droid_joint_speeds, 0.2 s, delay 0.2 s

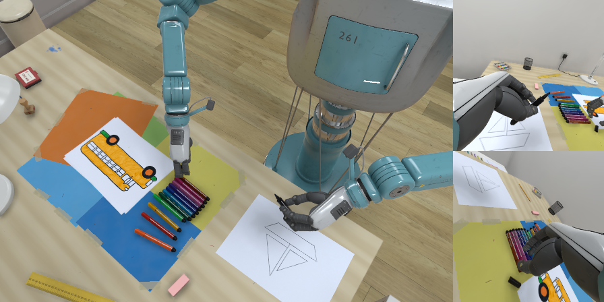R joints 27 65 -45 102 52 -39 17, 468 -349 70, -1 2 -100, 95 31 0, 24, tips 15 28 124, 21 66 126, 4 67 125. L joints 48 25 -60 94 41 -36 75, 526 -45 174, -7 -80 -60, -100 6 4, 6, tips 15 -36 124, 22 -56 125, 4 -57 125. Torso joints 321. Camera 850 -40 875, -49 -23 -84, -40 92 -2

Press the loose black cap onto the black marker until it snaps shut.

[-0.01, 0.00, 0.00, -0.01, -0.01, 0.02, -0.01, 0.75, 0.000, 0.000, 0.000, 0.000, 0.000, 0.000, 0.000, 0.000, 0.000, 0.45, 0.10, -0.51, -0.22, 1.13, 0.53, -1.25, 1.00, 0.000, 0.000, 0.000, 0.000, 0.000, 0.000, 0.000, 0.000, 0.000, 0.000]
